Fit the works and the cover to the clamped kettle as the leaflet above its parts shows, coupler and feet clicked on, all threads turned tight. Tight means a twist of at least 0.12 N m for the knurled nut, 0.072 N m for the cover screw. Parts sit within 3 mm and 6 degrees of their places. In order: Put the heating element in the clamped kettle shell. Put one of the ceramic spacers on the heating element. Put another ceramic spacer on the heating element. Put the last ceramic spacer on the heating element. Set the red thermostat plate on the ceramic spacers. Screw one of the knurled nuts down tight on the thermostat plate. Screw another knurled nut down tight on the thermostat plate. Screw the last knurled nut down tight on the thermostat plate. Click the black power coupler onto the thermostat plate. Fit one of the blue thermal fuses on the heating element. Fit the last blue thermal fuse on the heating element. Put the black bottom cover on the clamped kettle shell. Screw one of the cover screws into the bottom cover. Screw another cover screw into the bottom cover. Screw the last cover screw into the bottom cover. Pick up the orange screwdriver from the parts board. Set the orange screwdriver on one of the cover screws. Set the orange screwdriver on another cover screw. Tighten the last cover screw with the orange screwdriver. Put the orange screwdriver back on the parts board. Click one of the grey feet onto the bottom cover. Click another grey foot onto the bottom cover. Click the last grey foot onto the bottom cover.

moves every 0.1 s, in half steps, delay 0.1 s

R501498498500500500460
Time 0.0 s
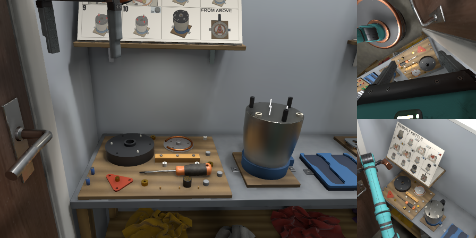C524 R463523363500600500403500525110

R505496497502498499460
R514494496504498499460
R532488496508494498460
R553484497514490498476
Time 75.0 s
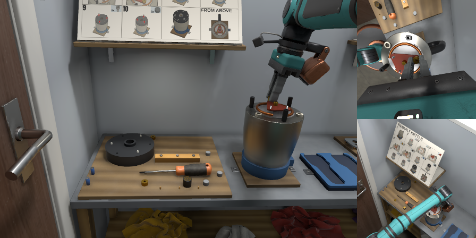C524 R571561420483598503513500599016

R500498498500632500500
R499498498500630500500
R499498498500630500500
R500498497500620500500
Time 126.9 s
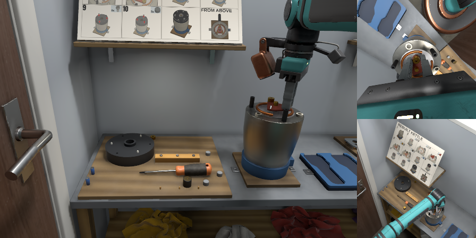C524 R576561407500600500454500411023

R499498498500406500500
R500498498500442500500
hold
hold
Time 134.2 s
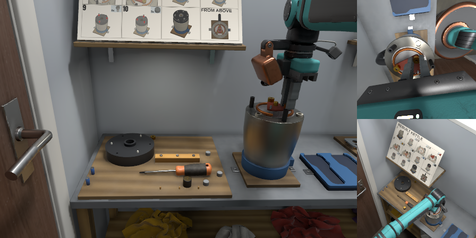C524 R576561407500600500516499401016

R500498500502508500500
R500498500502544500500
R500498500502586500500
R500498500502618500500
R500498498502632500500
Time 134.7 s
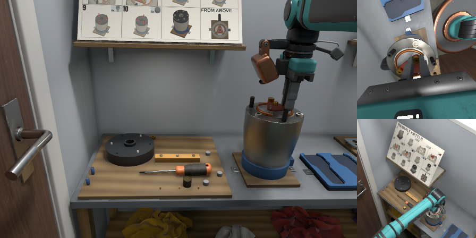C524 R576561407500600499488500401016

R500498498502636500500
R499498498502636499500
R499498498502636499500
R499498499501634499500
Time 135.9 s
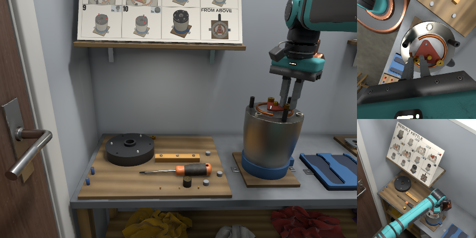C524 R577561407500600500436500577016

R497498498500636500500
R496498498500636500500
R498498500500634500500
R498498498500634500500
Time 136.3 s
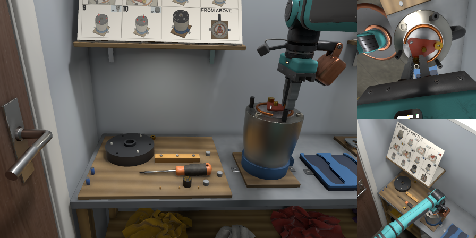C524 R577561407500600500509500600016

R498498498500634500500
R497498499500636500500
R497498499500636500500
R497498500500630500500
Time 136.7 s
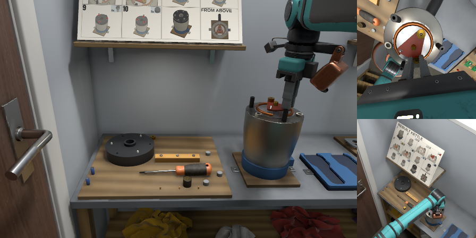C524 R577561407500600500576500564016

R497498501500602500500
R498498499500570500510
R498498499500536500507
hold
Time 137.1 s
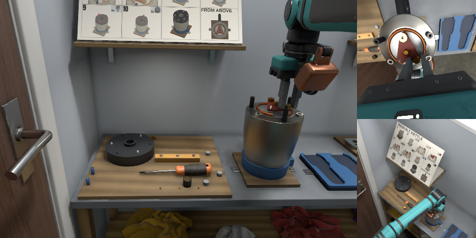C524 R576561407500600500599500513026

hold
R500498498500492500500
R500498498500454500500
R500498498500410500500
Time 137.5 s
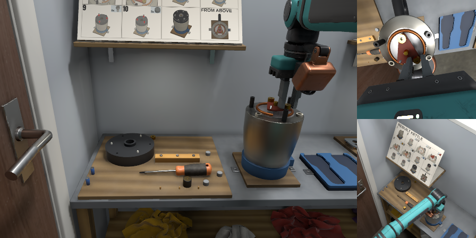C524 R576561407500600500599500512023

R498498498500374500500
R499498497500360500500
R499498497500356500500
R500498497500356500500
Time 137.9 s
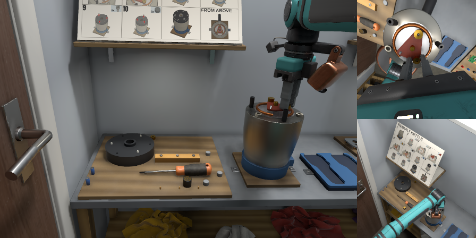C524 R576561407500600500570500572023

R499498498500356500500
R499498498500356500500
R500498498500356500500
R500498498500356500500
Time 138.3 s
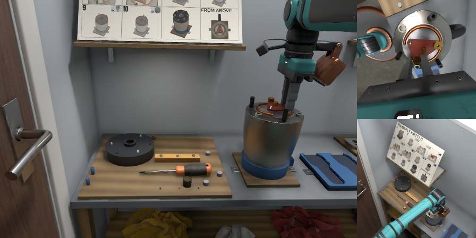C524 R576561407500600500494500600023

R500498498502356500500
R501498498502356501500
R499498497502356501500
R499498499500356500500
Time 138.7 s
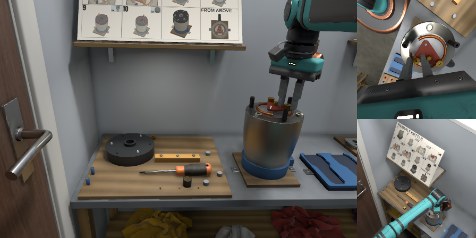C524 R576561407500600500422500563023

R499498498500356500500
R499498498500356500500
R500498498500356500500
R500498498500356500500
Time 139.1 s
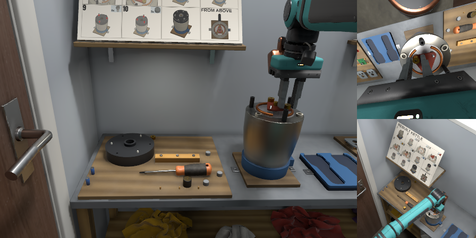C524 R576561407500600500401500484023

R501498498500356500500
R501498498500356500500
R500498497500356500500
R499498498500360500500
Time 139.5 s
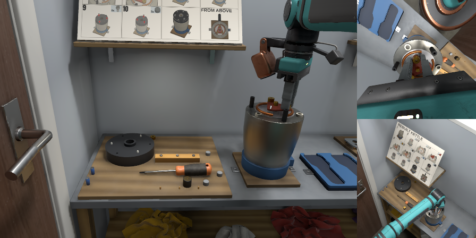C524 R576561407500600500445500416023

R499498498500380500500
R499498498500406500500
R500498498500442500500
hold
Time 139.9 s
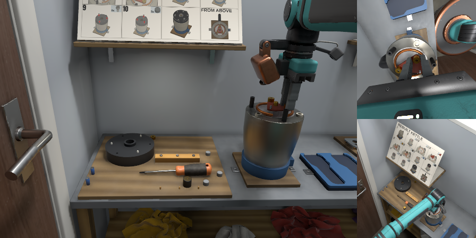C524 R576561407500600500509500400023

hold
hold
hold
R500498498500500500486
hold
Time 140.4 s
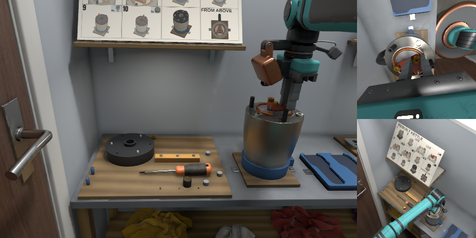C524 R576561407500600500516500401022

hold
hold
R500498500500524500500
R500498500500566500500
R500498500500604500500
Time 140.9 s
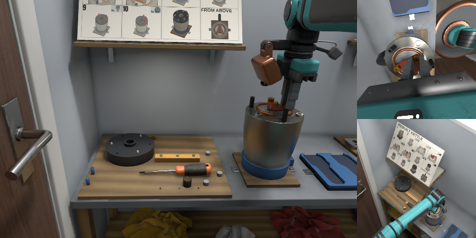C524 R576561407500600500511500401016

R500498498500626500500
R500498498500634500500
R499498498500636500500
R499498498500636500500
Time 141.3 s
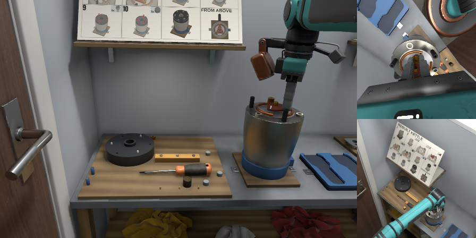C524 R576561407500600500444500417016

R500498497500634500500
R500498497500636500500
R499498497500636500500
R499498498500636500500
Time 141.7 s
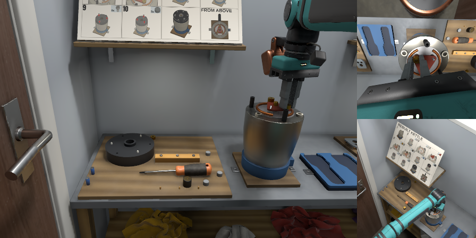C524 R577561407500600500402500481016

R498498498500634500500
R498498496500634500500
R497498497500634500500
R498498496500634500500
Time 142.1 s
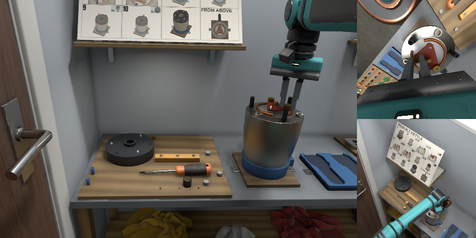C524 R577561407500600500417500555016

R497498497500636500500
R497498497500636500500
R496498498500636500500
R496498499500634500500
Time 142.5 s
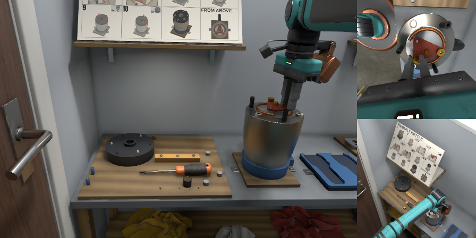C524 R577561407500600500480500598016

R496498500500634500500
R496498498500634500500
R496498499500634500500
R497498499500636500500
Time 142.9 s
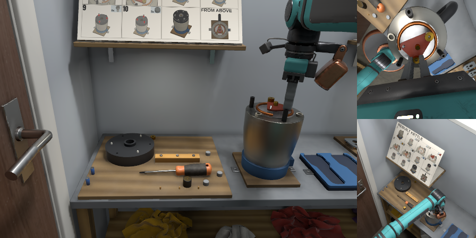C524 R577561406500600500554500584016

R497498500500636500500
R497498500500618500500
R497498501500588500500
R497498501500552500510
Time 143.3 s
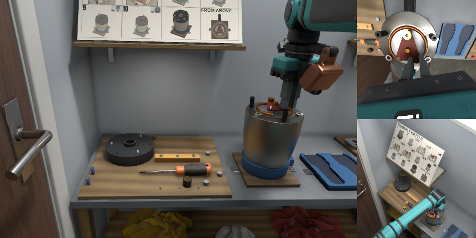C524 R577561406500600500597500525016

R498498502500524500507
R498498500
hold
R500498496502476500500
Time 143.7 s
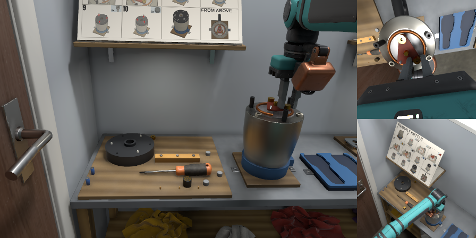C524 R576561407500600499600500509023

R500498498502432500500
R500498498500388500500
R498498498500364500500
R499498497500358500500
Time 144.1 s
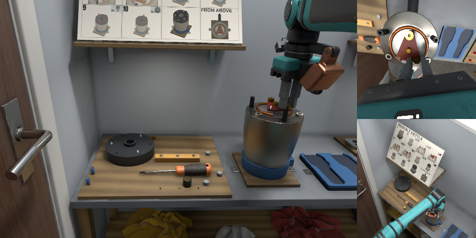C524 R576561407500600500588500547023

R499498497500356500500
R500498497500356500500
R499498498500356500500
R499498498502356499500
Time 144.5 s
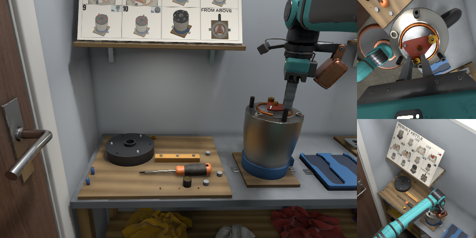C524 R576561407500600499525501597023

R500498498502356500500
R500498498502356500500
R501498498500356500500
R500498500500356500500
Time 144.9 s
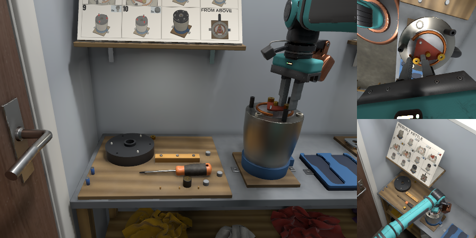C524 R576561407500600500445500583023

R500498497500356500500
R499498498500356500500
R499498498500356500500
R499498498500356500500
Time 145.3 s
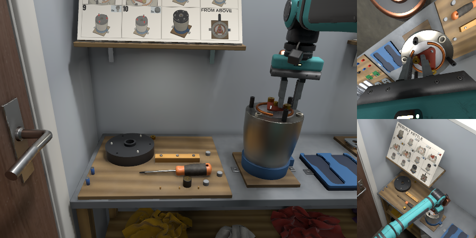C524 R576561407500600500401500515023

R500498498500356500500
R500498498500356500500
R501498498500356500500
R499498497499356502500
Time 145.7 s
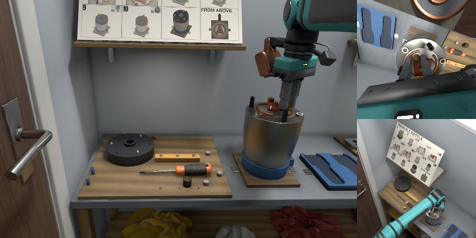C524 R576561407501600500422500437023

R500498497499356501500
R499498498500370500500
R500498500500392500500
R500498498500424500500
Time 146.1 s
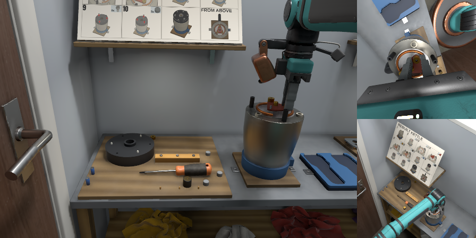C524 R576561407500600500490500400023

R500498498500458500500
hold
hold
hold
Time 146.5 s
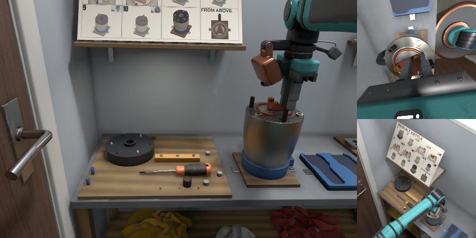C524 R576561407500600500516500401023

R500498498500500500485
hold
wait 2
R500498500500508500500
R500498500500544500500
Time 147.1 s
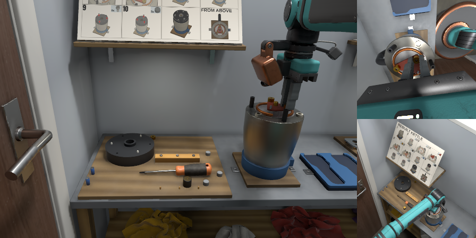C524 R576561407500600500516500401016

R500498500500586500500
R500498498500618500500
R500498498500632500500
R500498498500636500500
